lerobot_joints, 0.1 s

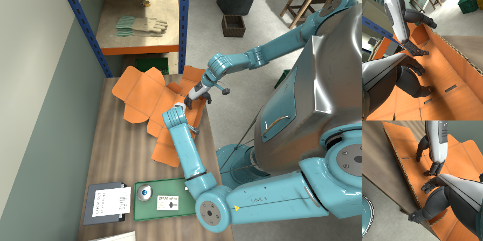R joints 35 19 -50 113 25 -95 29, 402 -59 32, -22 -12 -97, 85 46 -25, 76, tips 16 1 124, 21 92 126, 4 91 126. L joints 44 26 -53 95 59 -62 -36, 474 48 18, 15 1 -99, -16 99 -2, 45, tips 15 -19 123, 20 -79 125, 4 -78 125. Torso joints 307. Base. Camera 342 406 684, 15 -47 -87, -94 -34 2
{"right_j1.pos": 35.0, "right_j2.pos": 18.7, "right_j3.pos": -50.0, "right_j4.pos": 113.2, "right_j5.pos": 24.6, "right_j6.pos": -94.5, "right_j7.pos": 28.5, "right_grip.pos": 79, "right_thumb_x.pos": 15.6, "right_thumb_y.pos": 0.9, "right_thumb_z.pos": 124.4, "right_index_x.pos": 21.0, "right_index_y.pos": 91.5, "right_index_z.pos": 125.6, "right_middle_x.pos": 3.9, "right_middle_y.pos": 91.4, "right_middle_z.pos": 125.7, "left_j1.pos": 44.2, "left_j2.pos": 25.9, "left_j3.pos": -53.2, "left_j4.pos": 94.8, "left_j5.pos": 58.6, "left_j6.pos": -61.9, "left_j7.pos": -36.4, "left_grip.pos": 47, "left_thumb_x.pos": 14.5, "left_thumb_y.pos": -18.9, "left_thumb_z.pos": 123.5, "left_index_x.pos": 20.4, "left_index_y.pos": -79.2, "left_index_z.pos": 125.0, "left_middle_x.pos": 4.5, "left_middle_y.pos": -78.1, "left_middle_z.pos": 124.7, "t1.pos": 306.9, "forward.pos": 0.0, "left.pos": 0.0, "turn_left.pos": 0.0}

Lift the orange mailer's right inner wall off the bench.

{"right_j1.pos": 36.2, "right_j2.pos": 17.9, "right_j3.pos": -49.6, "right_j4.pos": 110.0, "right_j5.pos": 25.5, "right_j6.pos": -93.7, "right_j7.pos": 27.3, "right_grip.pos": 78, "right_thumb_x.pos": 15.4, "right_thumb_y.pos": 1.9, "right_thumb_z.pos": 124.6, "right_index_x.pos": 21.4, "right_index_y.pos": 92.0, "right_index_z.pos": 125.8, "right_middle_x.pos": 4.4, "right_middle_y.pos": 92.2, "right_middle_z.pos": 125.8, "left_j1.pos": 44.0, "left_j2.pos": 25.8, "left_j3.pos": -53.6, "left_j4.pos": 93.6, "left_j5.pos": 58.1, "left_j6.pos": -61.8, "left_j7.pos": -36.8, "left_grip.pos": 49, "left_thumb_x.pos": 15.5, "left_thumb_y.pos": -15.9, "left_thumb_z.pos": 124.5, "left_index_x.pos": 21.5, "left_index_y.pos": -78.3, "left_index_z.pos": 125.0, "left_middle_x.pos": 4.5, "left_middle_y.pos": -78.5, "left_middle_z.pos": 124.7, "t1.pos": 306.4, "forward.pos": 0.0, "left.pos": 0.0, "turn_left.pos": 0.0}
